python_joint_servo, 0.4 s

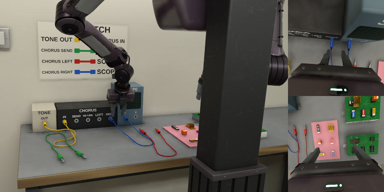R joints -23 -9 14 124 -19 -85 2, 371 -259 182, 24 0 -97, 0 -100 0, 110. L joints 58 26 -98 75 -40 -36 125, 540 109 81, 39 0 -92, 1 -100 0, 36. Torso joints 930. Base. Camera -706 473 440, 91 -36 -21, -36 -93 4
right.servo_j([-0.410, -0.159, 0.242, 2.156, -0.326, -1.477, 0.036])
right.gripper.move(0.110)
left.servo_j([1.010, 0.462, -1.711, 1.303, -0.696, -0.636, 2.187])
left.gripper.move(0.036)
torso.move(0.930)
base.move(0.000, 0.000, 0.000)

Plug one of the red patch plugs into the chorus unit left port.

right.servo_j([-0.409, -0.158, 0.241, 2.155, -0.326, -1.478, 0.036])
left.servo_j([0.938, 0.363, -1.689, 1.432, -0.797, -0.845, 2.380])
